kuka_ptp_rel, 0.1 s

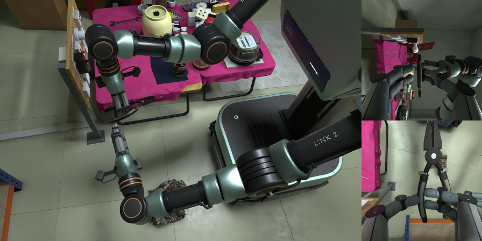R joints 43 -14 67 -2 -111 -94, 602 -89 498, -4 15 -99, -22 96 15, 6, tips 0 -12 129, 12 11 131, -12 11 130. L joints 37 1 40 93 -82 74, 622 13 511, 15 -99 0, -4 0 100, 32, tips 0 25 146, 12 -24 147, -12 -24 147. Torso joints 305. Camera 528 398 1173, -13 -50 -85, -98 20 3

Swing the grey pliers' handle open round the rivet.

R: GRIP(0.0)
L: PTP_REL {A1 0.28, A2 -0.83, A3 -0.64, A4 -0.56, A5 0.82, A6 0.09}
L: GRIP(25.1)
L: SET_thumb({thumb_x 0.0, thumb_y -2.1, thumb_z -1.0})
L: SET_index({index_x 0.0, index_y 1.5, index_z -0.5})
L: SET_middle({middle_x 0.0, middle_y 1.5, middle_z -0.5})
